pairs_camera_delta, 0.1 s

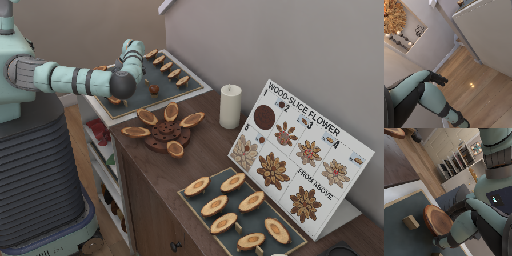R -319 -134 1702, -13 70 70, -83 31 -47, 47, tips 13 7 105, 18 67 105, 3 67 105. L -834 -370 2109, 2 79 62, -85 33 -40, 81, tips 13 10 103, 18 -89 104, 3 -90 105. Base. Camera 1816, -1 -78 -62

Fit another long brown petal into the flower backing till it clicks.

R: position x=+3 y=-25 z=-29 rotation rx=-0.8 ry=+1.7 rz=+0.4 grip=-14 thumb thumb_x=+2 thumb_y=+29 thumb_z=-5 index index_x=-1 index_y=-19 index_z=-3 middle middle_x=+0 middle_y=-10 middle_z=-2 | L: position x=+0 y=+0 z=+0 thumb thumb_x=+0 thumb_y=+0 thumb_z=+0 | base forward=+0 left=+0 turn_left=+0.0
